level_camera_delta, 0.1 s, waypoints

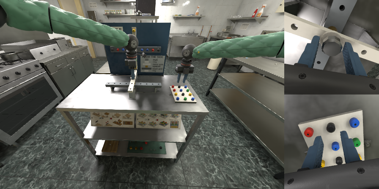R 296 356 635, 0 100 0, 100 0 -3, 32. L -67 303 622, 0 100 0, 12 0 -99, 43. Camera 431, 0 61 80, 100 0 0

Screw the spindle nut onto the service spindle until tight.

R501500500500500500500 L500500500500543500457
